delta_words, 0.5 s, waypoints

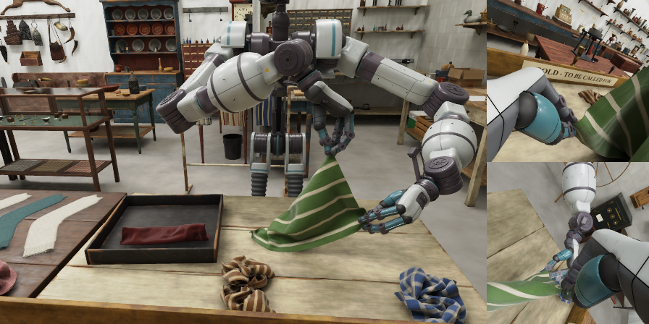R 225 274 798, -4 93 -37, 99 10 14, 0, tips 19 50 153, 26 63 155, 6 58 153. L 325 469 759, -81 54 20, 25 1 97, 0, tips 20 -49 154, 31 -62 155, 6 -61 155. Base. Camera 1402, -1 36 93, 100 2 0

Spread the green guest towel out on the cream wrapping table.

R left 27 down 5 near 7 tipaway 0t506522491i503482493m501496498 L right 13 up 46 near 5 tipnear 3 cw 1 tipright 7t504474489i498517492m500509495 B500500500
